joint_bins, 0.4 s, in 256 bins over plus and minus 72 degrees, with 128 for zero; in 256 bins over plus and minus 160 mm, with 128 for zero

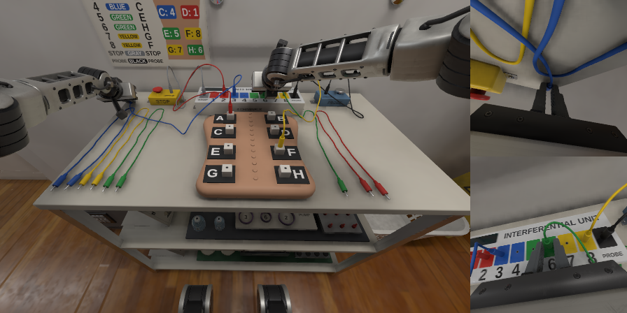R joints 106 16 -122 70 -118 44 75, 699 -106 77, 77 0 -63, 1 -100 0, 20. L joints 89 30 -113 30 -83 29 -162, 753 414 16, 74 14 -65, -19 98 0, 11. Torso joints 231. Base. Head 0 46. Camera 121 0 345, 70 0 -72, 0 -100 0

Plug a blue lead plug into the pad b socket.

139 135 134 137 153 142 109 46 151 143 115 166 109 136 164 0 128 128 128 128 128 128
